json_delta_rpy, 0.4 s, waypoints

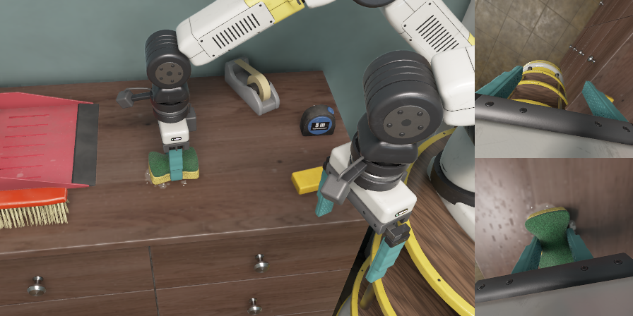R 615 -436 18, 0 0 -100, -25 -97 0, 46. L 511 -50 201, 0 0 -100, 0 -100 0, 110. Camera 870 219 810, -35 -57 -74, -88 48 5

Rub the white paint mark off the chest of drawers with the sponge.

{"right": {"position": {"x": 5.1, "y": -37.3, "z": -2.8}, "rotation": {"roll": 0.0, "pitch": 0.4, "yaw": -0.2}, "grip": 0.40}, "left": {"position": {"x": -0.5, "y": -0.4, "z": -0.4}, "rotation": {"roll": 0.0, "pitch": -0.1, "yaw": 0.0}}}
